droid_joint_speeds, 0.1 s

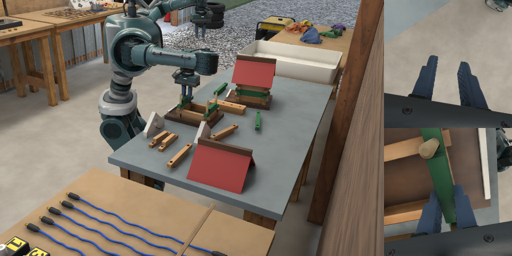R joints 92 28 -104 132 -97 80 44, 277 -72 83, -1 -1 -100, -87 49 0, 17. L joints 119 77 -95 113 -75 109 -35, 364 370 282, 0 2 -100, -95 -30 0, 28. Torso joints 431. Base. Camera 200 -1610 736, 6 88 -47, 100 -5 4

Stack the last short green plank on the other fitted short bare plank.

[-0.09, 0.00, -0.09, -0.02, -0.15, -0.05, 0.01, 1.00, 0.00, 0.00, 0.00, 0.00, 0.00, 0.00, 0.00, 0.75, 0.000, 0.000, 0.000, 0.00]
